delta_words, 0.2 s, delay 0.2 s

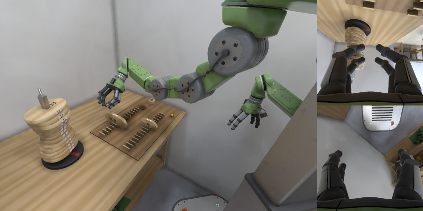R 510 490 641, 0 100 0, -98 0 -19, 126, tips 18 -74 147, 18 74 147, -18 74 147, -18 -74 147. L -244 423 656, -36 64 -68, 90 5 -43, 25, tips 19 20 146, 18 -20 146, -18 -20 146, -18 20 146. Base. Camera 637, 4 53 85, 100 -8 0

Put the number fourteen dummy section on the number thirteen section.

R right 0 L right 17 down 30 away 20 tipaway 21 ccw 25 tipleft 1 close 1i500500500m500500500r500500500 B500500500
